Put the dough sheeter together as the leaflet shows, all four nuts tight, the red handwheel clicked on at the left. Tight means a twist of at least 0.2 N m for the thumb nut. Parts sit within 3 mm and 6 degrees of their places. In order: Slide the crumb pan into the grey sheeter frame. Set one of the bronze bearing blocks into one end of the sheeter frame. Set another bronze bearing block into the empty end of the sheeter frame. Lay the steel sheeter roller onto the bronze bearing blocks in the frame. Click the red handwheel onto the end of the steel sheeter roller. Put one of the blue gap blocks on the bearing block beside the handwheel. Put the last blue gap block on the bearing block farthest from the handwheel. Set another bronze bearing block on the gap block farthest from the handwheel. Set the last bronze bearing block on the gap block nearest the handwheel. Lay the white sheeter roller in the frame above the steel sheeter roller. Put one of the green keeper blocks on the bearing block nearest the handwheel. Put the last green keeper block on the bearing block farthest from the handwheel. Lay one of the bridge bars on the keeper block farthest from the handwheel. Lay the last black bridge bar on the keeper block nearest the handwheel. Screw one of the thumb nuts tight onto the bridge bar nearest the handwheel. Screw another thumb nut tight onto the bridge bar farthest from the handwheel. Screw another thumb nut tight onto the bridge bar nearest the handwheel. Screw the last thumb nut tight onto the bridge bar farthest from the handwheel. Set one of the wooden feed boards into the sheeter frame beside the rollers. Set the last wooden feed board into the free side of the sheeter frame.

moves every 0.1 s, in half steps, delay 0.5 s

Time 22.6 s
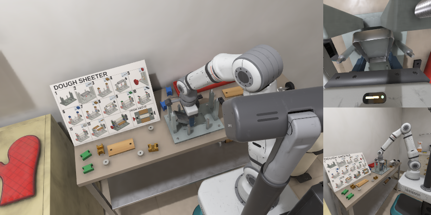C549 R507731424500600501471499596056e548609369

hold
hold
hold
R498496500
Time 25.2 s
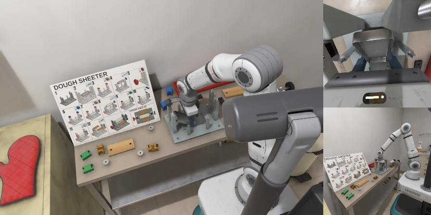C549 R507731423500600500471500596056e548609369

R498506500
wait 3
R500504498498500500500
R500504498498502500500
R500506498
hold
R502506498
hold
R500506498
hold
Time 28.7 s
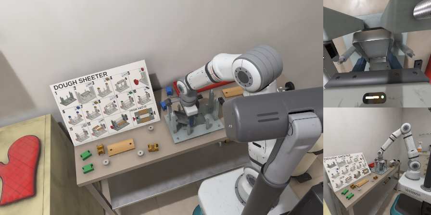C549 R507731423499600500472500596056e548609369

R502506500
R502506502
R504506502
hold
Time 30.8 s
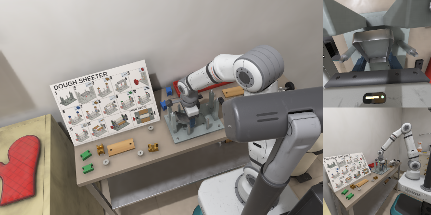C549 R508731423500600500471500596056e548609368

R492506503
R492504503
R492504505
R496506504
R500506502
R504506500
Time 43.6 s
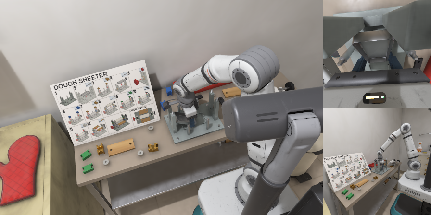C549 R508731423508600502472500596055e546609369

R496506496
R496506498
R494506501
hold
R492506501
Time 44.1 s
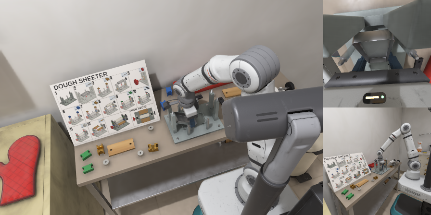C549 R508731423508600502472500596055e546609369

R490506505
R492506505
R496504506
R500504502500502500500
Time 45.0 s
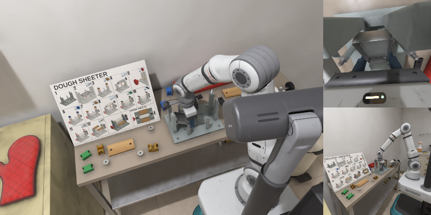C549 R508731423508600502472500596056e546609369

R502506500
R502504500
R504504502
hold
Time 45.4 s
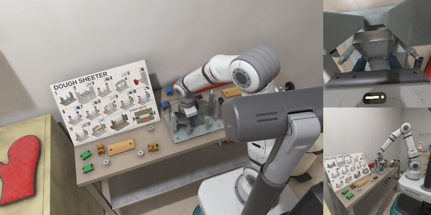C549 R509731423508600502472500596055e546609369

R504506502
R504506502
hold
R504504500
R504504498
R504506496
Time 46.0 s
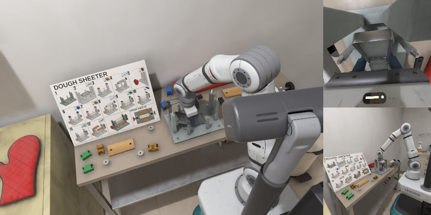C549 R509731423508600502472500596055e546609369

hold
R502504494
R503506492
R500506494
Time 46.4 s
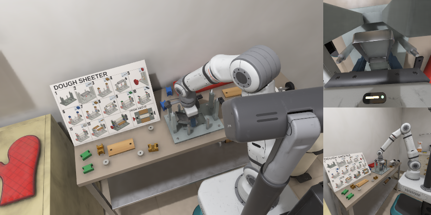C549 R509731424508600502472500596055e547609369

R499506494
hold
R496506496
R496506496
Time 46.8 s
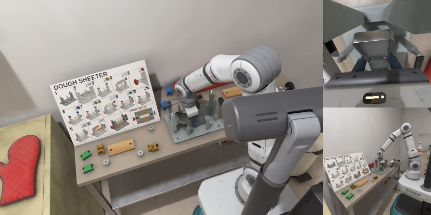C549 R510731423508600502472500596055e547609369

R496506498
R496506498
R494506500
hold
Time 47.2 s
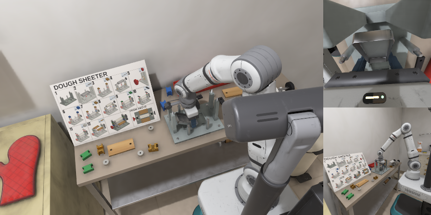C549 R510731422509600503472500596055e547609368

R496504502
R496506502
R496506504
hold
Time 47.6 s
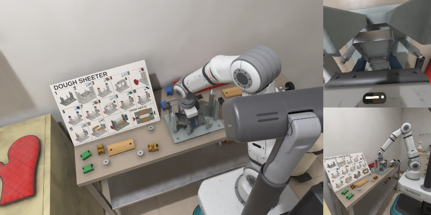C549 R509731422509600503472500596055e547609368

R498506504
R498504506
R500504506
hold
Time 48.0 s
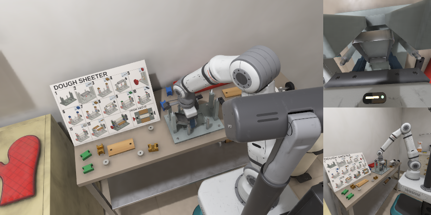C549 R509731422509600502472500596055e546609369

R502506502
R504506502
R506506502
R506504502
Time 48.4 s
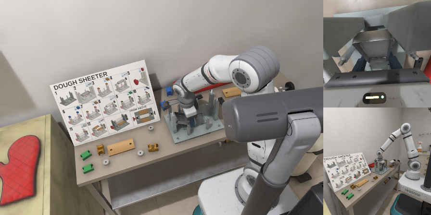C549 R508731423509600502472500596055e546609369

hold
R504506502
R504506500
hold
R504504498
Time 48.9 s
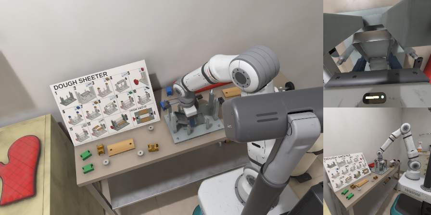C549 R509731424508600502472500596055e546609369

R506504499
R506506497
hold
hold
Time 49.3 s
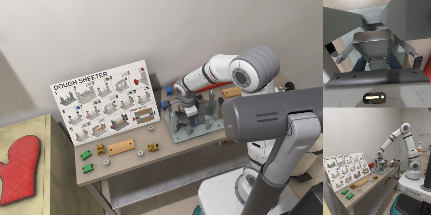C549 R509731424508600502472500596055e546609369

R502504496
R502504494
R502506494
R502506494
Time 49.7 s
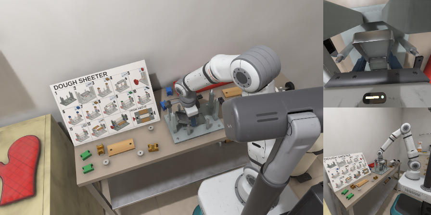C549 R510731424508600502472500596055e547609369

hold
R500506494
hold
R499504494
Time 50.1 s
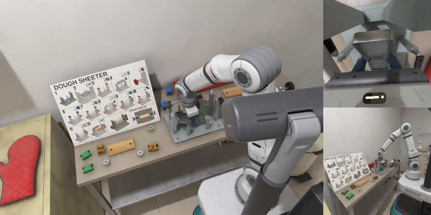C549 R510731423508600502472500596055e547609369

R499506494
hold
R498506496
R496506496
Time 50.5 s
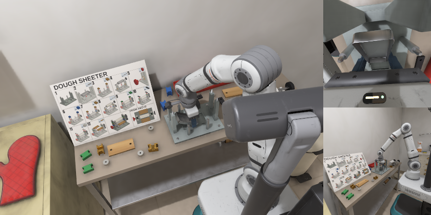C549 R510731423509600503472500596055e547609368

R496506496
hold
R496506498
R494506498
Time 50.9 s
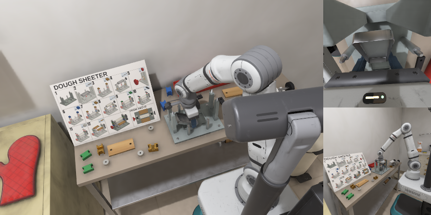C549 R510731422509600503472500596055e547609368

R494506500
hold
R496504502
R496506502
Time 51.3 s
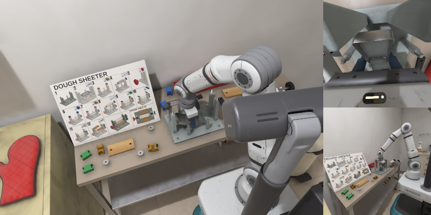C549 R509731422509600503472500596055e547609368

R496506504
hold
hold
R496504504
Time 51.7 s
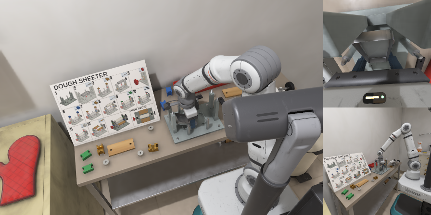C549 R509731422509600502472500596055e546609368

hold
R498506506
hold
R496506504
R498506504
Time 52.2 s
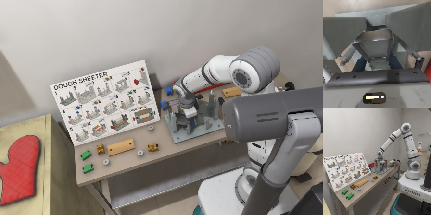C549 R508731422509600502472500596055e546609369

R500504504
R500504504
R500506504
R502506504
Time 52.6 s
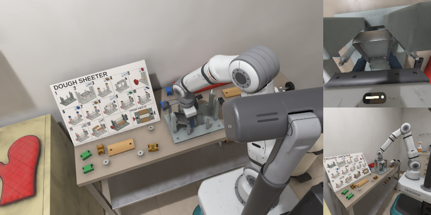C549 R508731423509600502472500596055e546609369

R506504502
hold
R504506500
R504506500
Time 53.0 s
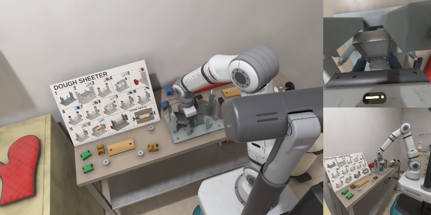C549 R508731423508600502472500596055e546609369

R506504500
R506504499
R504506498
R504506498
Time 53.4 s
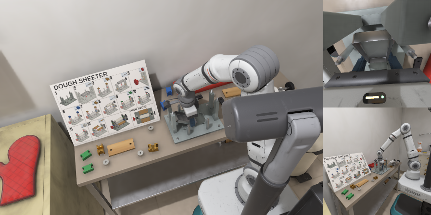C549 R508731424508600502472500596055e546609369

hold
R504504496
R506506497
R504506496
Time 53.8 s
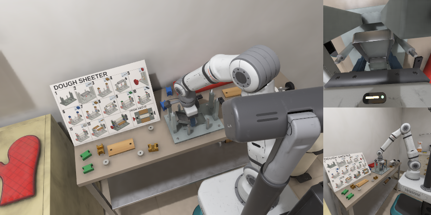C549 R509731424508600502472500596055e546609369

R502504496
hold
R502506496
R502506494
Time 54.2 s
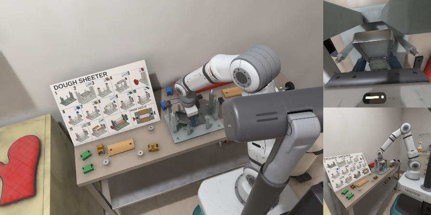C549 R510731424508600502472500596055e547609369

R500506494
R500506494
R500504494
R500506494
R499506494
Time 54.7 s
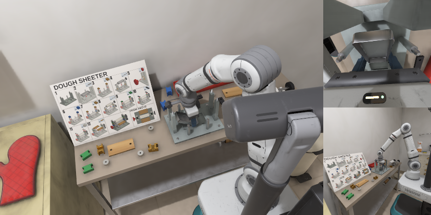C549 R510731423508600502472500596055e547609369

hold
R498506496
R498506496
R496506496
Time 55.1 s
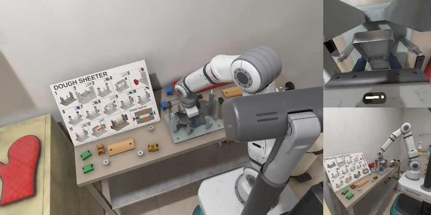C549 R510731423509600502472500596055e547609368

hold
R496506498
R496506498
R494506498
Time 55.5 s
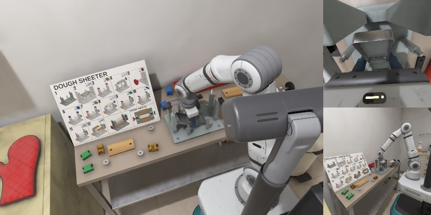C549 R510731422509600503472500596055e547609368

hold
R496506502
hold
R496504502
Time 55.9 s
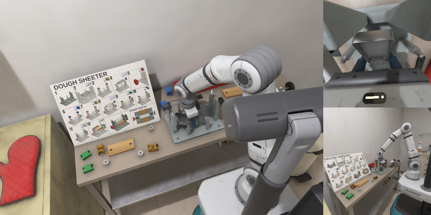C549 R510731422509600503472500596055e547609368

R496506502
R496506504
R498506506
hold
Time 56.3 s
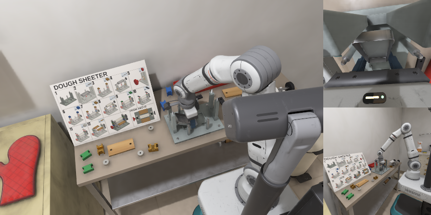C549 R509731422509600502472500596055e546609368

R500504504
R502504504
R501504506
R504506504
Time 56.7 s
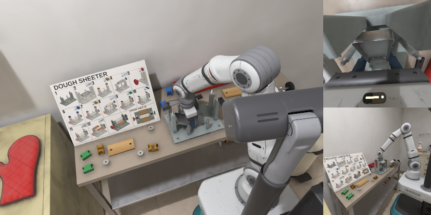C549 R508731422509600502472500596055e546609369

R506506500
R506504499
R504504496
R502506494500502500500
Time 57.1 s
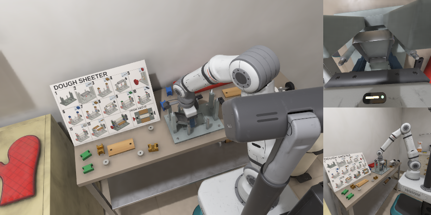C549 R508731423508600502472500596055e546609369

R502506496500504500500
R500506498500500500500
R500504498498494500500
R500504498498494502500
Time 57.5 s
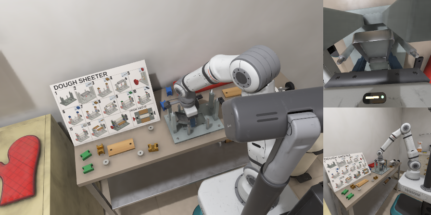C549 R509731423508600502472500596055e546609369

R500506500500498502500
R498506500500504500500
R498506500500508500500
R498506500500504502500
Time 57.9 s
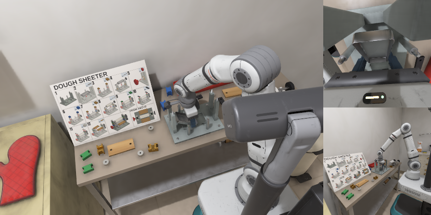C549 R509731423509600503473500596055e546609369

hold
hold
R500498500500498502500
R498498502498498504500
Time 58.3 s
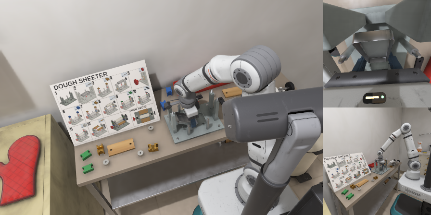C549 R509731423509600503472500596055e546609369

R498498502498498504500
R498500504498498504500
R498500504498500506500
R498500504496500506500
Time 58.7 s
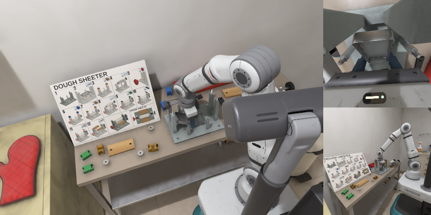C549 R509731423509600502473500596055e546609369

hold
hold
hold
R500504500
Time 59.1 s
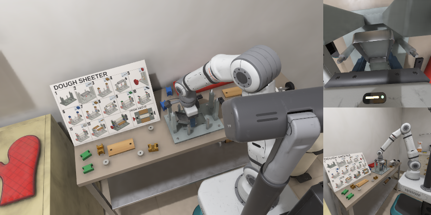C549 R509731423506600501472501596055e547609369

R500508498
R500512498
R500500500
hold
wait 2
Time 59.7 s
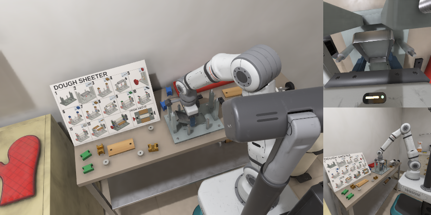C549 R508731424504600500472502596055e547609370

hold
hold
hold
R500502498
